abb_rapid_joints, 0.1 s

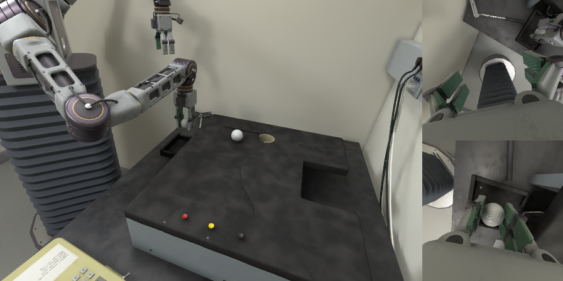R joints 27 48 -33 107 55 -101 171, 517 -302 879, -1 0 -100, 71 -71 0, 39. L joints 135 4 -125 91 -42 68 -117, 503 -71 1134, 0 0 -100, 0 -100 0, 112. Torso joints 388. Camera 256 -1142 1328, 35 78 -52, 92 -40 3
T_ROB_R: MoveAbsJ [27.0,48.3,-33.2,107.4,55.0,-101.5,170.6], vmax, fine, tool0;
T_ROB_R: g_MoveTo 39.0;
T_ROB_L: MoveAbsJ [134.6,4.4,-124.7,91.5,-41.9,67.6,-117.2], vmax, fine, tool0;
T_ROB_L: g_MoveTo 112.0;
Set_torso [388.3];

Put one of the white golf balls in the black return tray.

T_ROB_R: MoveAbsJ [24.0,47.1,-34.4,104.8,51.7,-96.9,169.4], vmax, fine, tool0;
T_ROB_R: g_MoveTo 30.0;
T_ROB_L: MoveAbsJ [134.6,4.4,-124.7,91.5,-41.9,67.7,-117.3], vmax, fine, tool0;
